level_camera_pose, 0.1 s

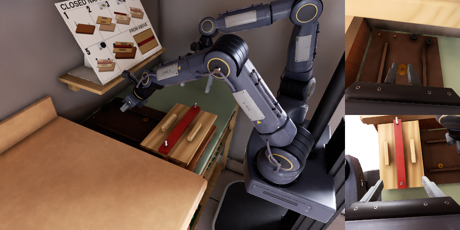R 95 465 790, -20 90 -38, -89 0 46, 95. L -192 569 792, -58 75 30, 45 -1 89, 24. Base. Camera 680, 1 61 79, 100 -1 0
R524616447480590462411500546095 L452642448442575530545499589024 B500500500

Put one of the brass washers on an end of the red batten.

L459636440442576530545500589015
